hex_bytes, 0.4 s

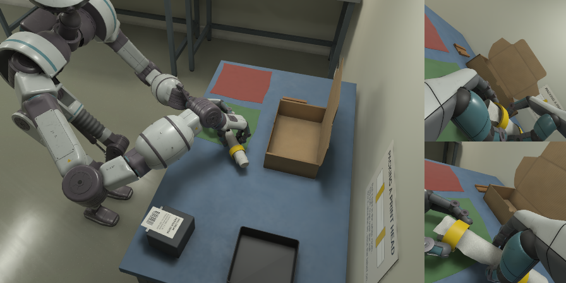R 75 1030 955, 0 100 6, 93 -3 36, 31, tips 20 28 154, 29 80 155, 6 80 155. L 34 1020 1049, 36 0 -93, -93 -1 -36, 50, tips 21 -19 153, 30 -90 154, 6 -90 154. Base. Camera 1939, 0 74 68, 100 0 0

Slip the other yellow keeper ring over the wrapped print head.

800800800800800800DC78008008008008008008008008007FC808885800800800B33800800800800800800800800800800800800
